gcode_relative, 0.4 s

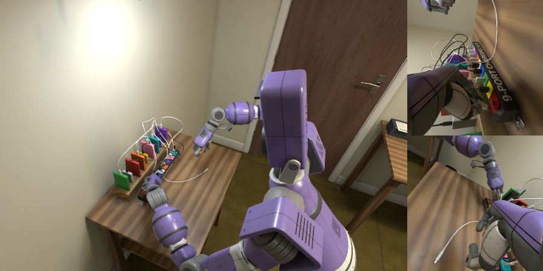R 463 -270 119, 2 3 -100, 34 94 4, 16, tips 18 26 106, 17 69 108, 7 44 74, -10 40 66. L 629 4 76, 74 -3 -68, -4 100 -9, 0, tips 14 -40 123, 24 -55 126, 6 -52 123, -10 -43 56. Base. Camera 179 590 1049, 24 -71 -66, -92 -38 8

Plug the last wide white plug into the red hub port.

T1 G91 G1 X4.0 Y10.2 Z3.0 A-1.0 B-0.1 C1.5 S16.3
T2 G91 G1 X-28.9 Y0.0 Z17.9 A6.2 B-7.1 C-5.4 S0.0
